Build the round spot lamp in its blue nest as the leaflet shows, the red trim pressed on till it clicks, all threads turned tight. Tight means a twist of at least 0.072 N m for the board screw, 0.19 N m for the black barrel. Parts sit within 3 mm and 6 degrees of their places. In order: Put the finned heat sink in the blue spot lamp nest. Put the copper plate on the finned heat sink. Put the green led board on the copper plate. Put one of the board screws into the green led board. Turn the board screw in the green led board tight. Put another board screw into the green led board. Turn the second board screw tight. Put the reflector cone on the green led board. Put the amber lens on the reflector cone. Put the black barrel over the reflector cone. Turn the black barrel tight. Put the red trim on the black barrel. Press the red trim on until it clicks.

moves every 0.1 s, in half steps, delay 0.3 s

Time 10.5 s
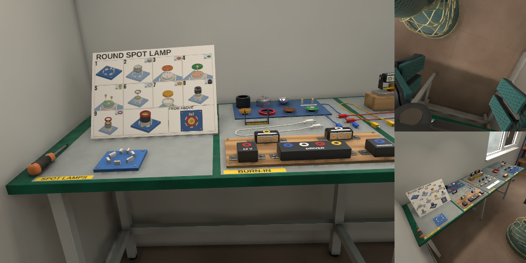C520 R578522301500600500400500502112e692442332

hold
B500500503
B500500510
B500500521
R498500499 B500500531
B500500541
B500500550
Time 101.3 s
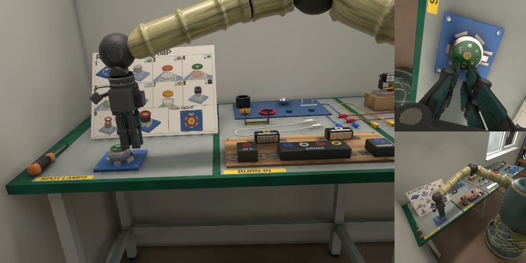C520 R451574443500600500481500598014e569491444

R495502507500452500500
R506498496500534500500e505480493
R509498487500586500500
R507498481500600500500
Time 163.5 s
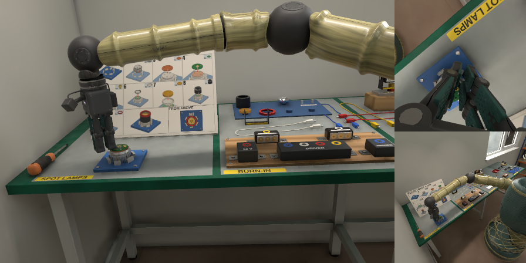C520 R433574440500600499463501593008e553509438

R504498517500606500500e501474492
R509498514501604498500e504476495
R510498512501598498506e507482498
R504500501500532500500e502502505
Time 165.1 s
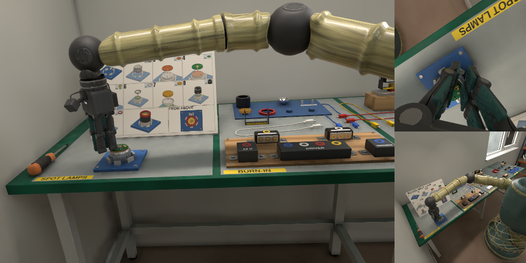C520 R433573439500600500443500582008e554510439

R499502519500608500508e497482490
R504502519500606500500e500472489
R508502518500604500500e507472494
R514502518500604500507e507478503
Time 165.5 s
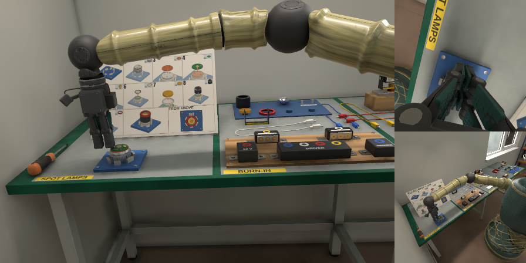C520 R432573443500600500529500596004e553507437

R509502510500550500500e509500510
R497504497500464500500
R490502487500410500500
R490502481502396501500
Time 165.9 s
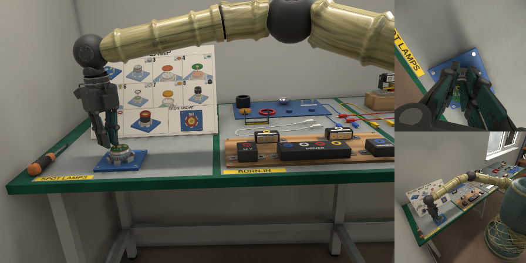C520 R434573446500600500574500568013e554504437

R495500481502394501500
R499498480500394500500
R502500479500392500500
R507500481499390502500
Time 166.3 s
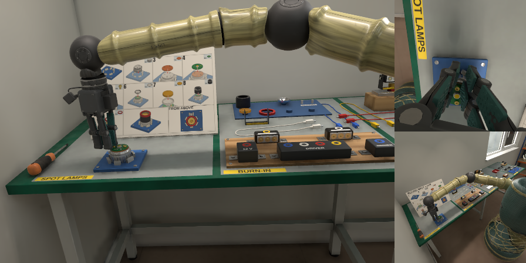C520 R432573442500600500510500600014e553508437

R509498482499406502494
R500500496500484500500
R492500510499566497500
R492504516499602497500
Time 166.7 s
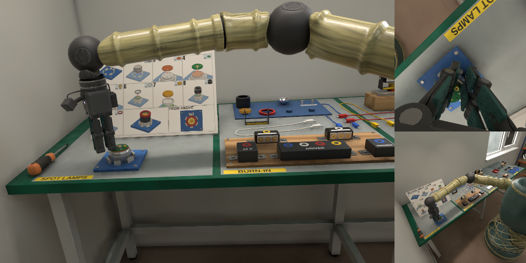C520 R434573438499600500437500577012e555510440

R498504523500610500500
R502504522500610500500e500482494
R505502521500608500500e501474492
R508502518500606500500e504474495
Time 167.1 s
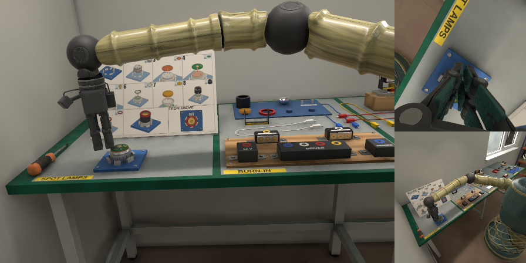C520 R432573441500600500495500600005e552509437

R511502517500604500500
R509502510500564500509e508494507
R499502497500482500500e502514507
R492502486502418501500
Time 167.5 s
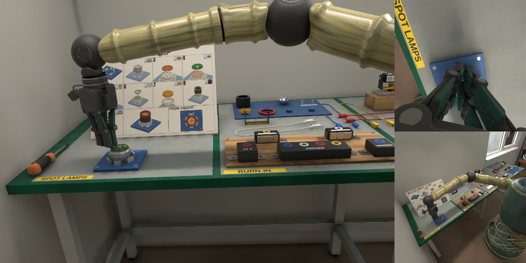C520 R434573446500600499569500573005e553504436

R489502483502396501500
R493498480500394500500
R497500480500394500500
R503502480500392500500
